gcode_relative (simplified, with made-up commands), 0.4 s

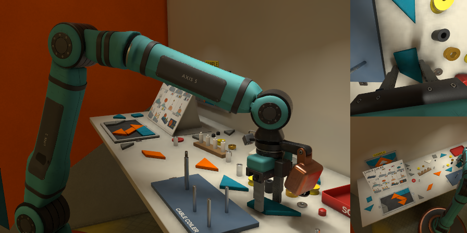R 378 -664 21, 0 0 -100, 100 -9 0, 56. Camera -245 -1051 389, 64 74 -22, 75 -66 -3

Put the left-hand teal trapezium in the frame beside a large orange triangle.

G91 G1 X-0.3 Y0.5 Z-3.8 A0.1 B-0.4 C0.0 S51.3
